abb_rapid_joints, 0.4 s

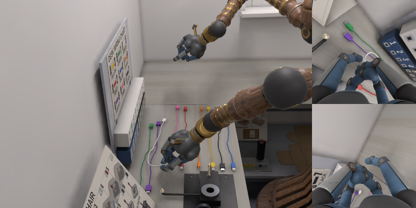R joints 59 110 -100 129 46 -75 -76, 734 -318 243, 73 -27 -63, -59 22 -78, 0, tips 0 21 143, 17 0 179, 0 -23 111, -17 0 179. L joints 58 109 -126 125 26 -48 -71, 719 339 60, 69 5 -72, 72 6 69, 0, tips 0 -21 144, 15 -4 177, 0 23 110, -16 -4 177. Torso joints 186. Base. Camera 508 1443 962, 17 -85 -49, -98 -17 -6
T_ROB_R: MoveAbsJ [59.3,109.6,-100.1,129.4,45.8,-75.3,-75.9], vmax, fine, tool0;
T_ROB_R: g_MoveTo 0.0;
T_ROB_R: Set_thumb [0.0,20.7,143.3];
T_ROB_R: Set_index [17.4,0.0,179.2];
T_ROB_R: Set_middle [0.0,-22.6,110.7];
T_ROB_R: Set_ring [-17.4,0.0,179.2];
T_ROB_L: MoveAbsJ [57.5,108.6,-126.3,125.0,25.5,-47.9,-71.1], vmax, fine, tool0;
T_ROB_L: g_MoveTo 0.0;
T_ROB_L: Set_thumb [0.0,-20.6,144.0];
T_ROB_L: Set_index [15.4,-3.5,176.8];
T_ROB_L: Set_middle [0.0,22.9,110.0];
T_ROB_L: Set_ring [-15.7,-3.7,177.0];
Set_torso [186.2];
Set_base [0.0,0.0,0.0];

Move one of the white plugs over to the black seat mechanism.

T_ROB_R: Set_thumb [0.0,33.9,121.8];
T_ROB_R: Set_index [17.2,0.0,179.2];
T_ROB_R: Set_middle [0.0,-25.5,113.4];
T_ROB_R: Set_ring [-17.2,0.0,179.2];
T_ROB_L: MoveAbsJ [53.1,106.2,-124.3,124.7,33.2,-63.2,-62.6], vmax, fine, tool0;
T_ROB_L: Set_thumb [0.0,-33.9,121.7];
T_ROB_L: Set_index [2.1,-3.4,169.0];
T_ROB_L: Set_middle [0.0,25.6,113.0];
T_ROB_L: Set_ring [-1.7,-3.4,169.0];
Set_base [0.1,-0.1,0.0];
